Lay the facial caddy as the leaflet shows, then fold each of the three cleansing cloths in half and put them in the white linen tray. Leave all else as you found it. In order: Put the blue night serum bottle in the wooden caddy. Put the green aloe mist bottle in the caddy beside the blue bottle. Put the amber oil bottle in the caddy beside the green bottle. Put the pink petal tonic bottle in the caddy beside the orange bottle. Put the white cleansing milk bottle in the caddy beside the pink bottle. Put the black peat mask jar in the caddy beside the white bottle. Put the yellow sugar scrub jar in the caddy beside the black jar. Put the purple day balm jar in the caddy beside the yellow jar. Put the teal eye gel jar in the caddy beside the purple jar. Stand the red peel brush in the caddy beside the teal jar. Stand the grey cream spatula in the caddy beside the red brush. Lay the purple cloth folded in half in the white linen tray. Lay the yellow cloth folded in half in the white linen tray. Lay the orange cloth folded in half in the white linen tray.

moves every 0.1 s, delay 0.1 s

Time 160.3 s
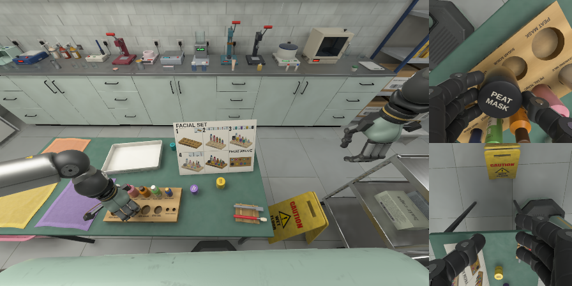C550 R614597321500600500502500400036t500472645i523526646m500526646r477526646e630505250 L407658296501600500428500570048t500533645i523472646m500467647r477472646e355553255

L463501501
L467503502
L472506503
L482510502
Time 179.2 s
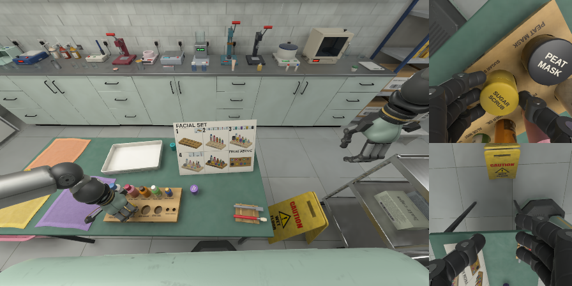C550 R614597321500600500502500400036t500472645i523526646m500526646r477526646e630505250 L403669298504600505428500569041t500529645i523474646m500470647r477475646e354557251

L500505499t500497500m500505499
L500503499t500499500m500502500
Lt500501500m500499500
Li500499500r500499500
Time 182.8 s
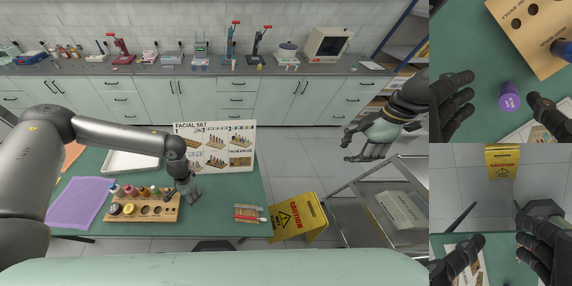C550 R614597321500600500502500400036t500472645i523526646m500526646r477526646e629505250 L471660312500600500428501569063t500541645i523461646m500460647r477461646e403558312

L506506517
L503508510
L500505504
hold
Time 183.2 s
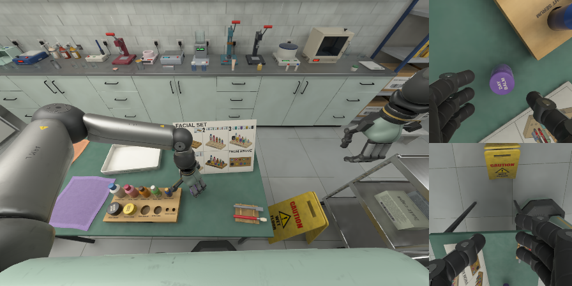C550 R614597320500600500502500400036t500472645i523526646m500526646r477526646e629505249 L474663320501600500428501569063t500541645i523461646m500460647r477461646e407560314

hold
hold
hold
hold
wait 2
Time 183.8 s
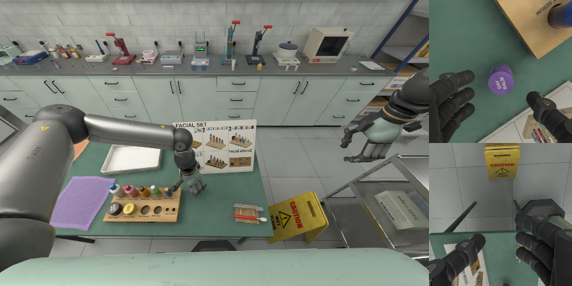C550 R614597321500600500502500400036t500472645i523526646m500526646r477526646e629505249 L474663320501600500428501569063t500541645i523461646m500460647r477461646e407560314

hold
L499504499
L499509499
L499513498
L499514498e506506501
L499514498
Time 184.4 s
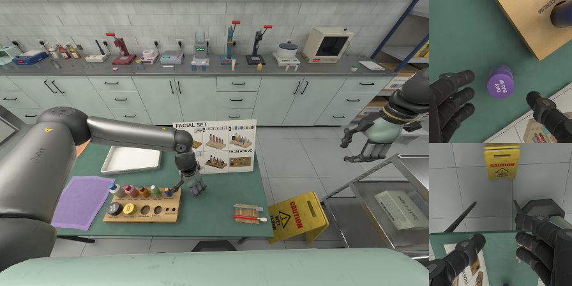C550 R614597321500600500502500400036t500472645i523526646m500526646r477526646e629505249 L474666321501600500428500569063t500541645i523461646m500460647r477461646e408562314

L499512500
L499511499
L499508499
L499504499
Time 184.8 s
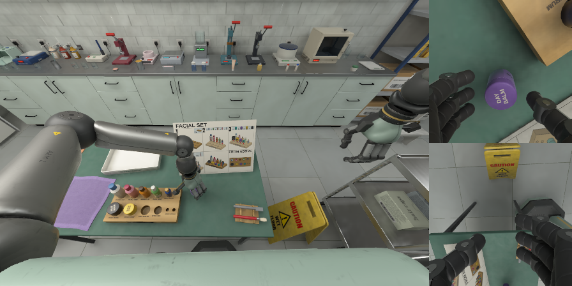C550 R614598321500600500502500400036t500472645i523526646m500526646r477526646e629505250 L474673320501600500428501569063t500541645i523461646m500460647r477461646e409565314

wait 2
Lt500498500i500502500m500502500r500502500
Lt500495500i500505500m500505500r500505500
Lt500491500i500508500m500509500r500509500
Lt500489500i500511500m500511500r500511500
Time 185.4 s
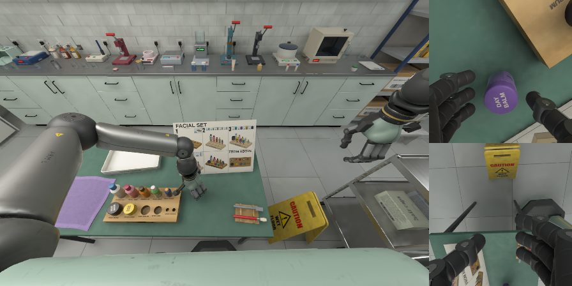C550 R614598321500600500502500400036t500472645i523526646m500526646r477526646e629505249 L474674320501600500428501569058t500539645i523464646m500463647r477463646e409566314

Lt500488500i500511500m500511500r500511500
Lt500496499i500502500m500502499r500502500
Lt500499500i500500501m500501500r500500501
Lt500498500i500502500m500503500r500502500
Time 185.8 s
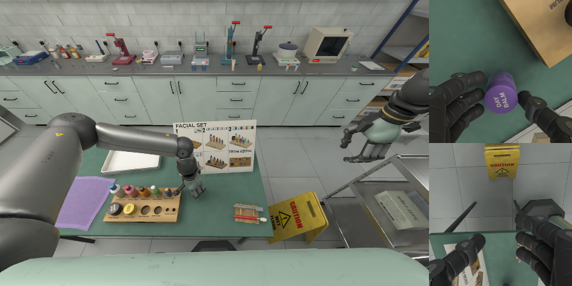C550 R614598321500600500502500400036t500472645i523526646m500526646r477526646e629505249 L474674320501600500428501569040t500529645i523472646m500472646r477472647e409566314

Lt500496500i500502500m500502500r500502500
Lt500490498i500505499m500505499r500505499
Lt500485496i500507498m500507498r500507498
Lm500508497r500507498
Lt500488496i500506499m500512497r500506499
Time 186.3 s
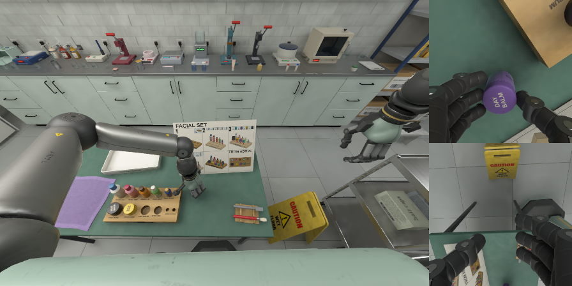C550 R614598321500600500502500400036t500472645i523526646m500526646r477526646e629505249 L474674320501600500428501569035t500525644i523476646m500473647r477477646e409566314

Lt500492498i500503500m500511498r500503500
Lt500495499i500501501m500510499r500500501
Lt500497500i500498501m500509499r500498501
Lt500498500i500497501m500508499r500497501
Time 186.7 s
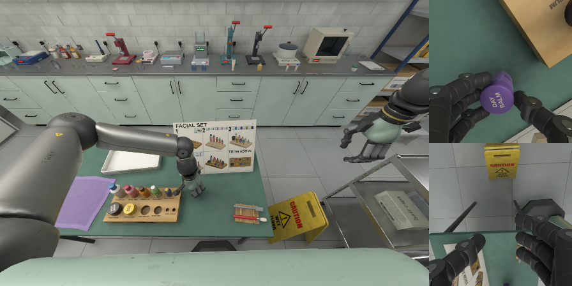C550 R614598321500600500502500400036t500472645i523526646m500526646r477526646e629505249 L474674320501600500428501569035t500523644i523481645m500471647r477481645e409566314

L499498499t500499500i500497501m500507499
L499491499t500499500i500497501m500506499r500497501
L499482499t500499500r500498500
L498474497t500499500i500498500m500505499r500498500
